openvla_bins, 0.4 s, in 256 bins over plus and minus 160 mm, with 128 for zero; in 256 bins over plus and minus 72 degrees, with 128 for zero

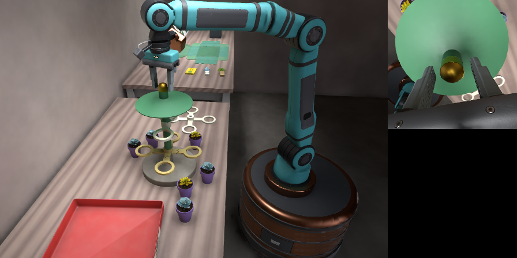R -104 -145 902, 1 83 56, -90 -24 37, 50. Base. Camera 747, -1 -83 -56

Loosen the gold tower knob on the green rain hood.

128 134 131 128 127 127 0 128 128 128
